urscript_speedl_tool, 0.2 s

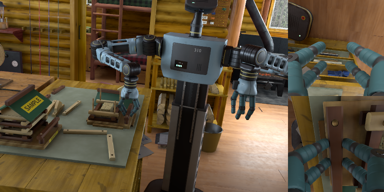R -32 564 1323, 0 100 0, -99 0 11, 16, tips 18 -17 130, 19 16 129, -19 17 129, -19 -16 129. L 393 393 996, 0 100 0, 2 0 -100, 32, tips 19 24 131, 19 -24 131, -19 -24 131, -19 24 131. Base. Camera 629, 3 34 94, 100 -8 0

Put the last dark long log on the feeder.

speedl(in_tool([-0.003, 0.003, -0.003, 0.00, 0.00, 0.00]), a=5) # right
rq_move(252) # right
set_thumb([0.000, -0.031, 0.015]) # right
set_index([0.000, 0.047, 0.021]) # right
set_middle([0.000, 0.047, 0.021]) # right
set_ring([0.000, -0.048, 0.028]) # right
speedl(in_tool([0.000, 0.000, 0.000, 0.00, 0.00, 0.00]), a=5) # left
rq_move(182) # left
set_thumb([0.000, 0.000, 0.000]) # left
set_index([0.000, 0.000, 0.000]) # left
set_middle([0.000, 0.000, 0.000]) # left
set_ring([0.000, 0.000, 0.000]) # left
set_base([0.000, 0.000, 0.00])
